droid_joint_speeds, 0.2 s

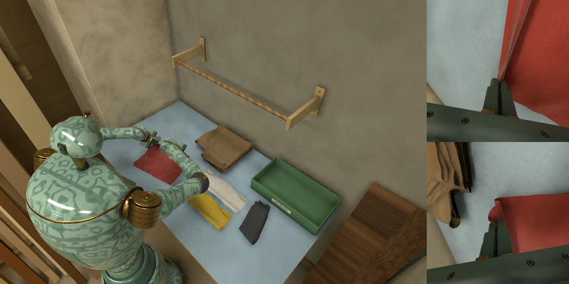R joints 65 14 -77 85 58 -95 13, 577 -37 53, 54 -1 -84, -84 9 -53, 2. L joints 67 35 -79 91 61 -81 -8, 597 182 49, 53 2 -85, -85 6 -53, 3. Torso joints 350. Base. Camera -230 -671 1158, 62 34 -70, 45 -89 -2

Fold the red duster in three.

[-0.14, 0.03, -0.11, 0.08, -0.35, 0.12, 0.12, 0.96, -0.17, 0.04, -0.04, 0.09, -0.38, 0.16, 0.13, 1.00, 0.000, 0.000, 0.000, 0.00]
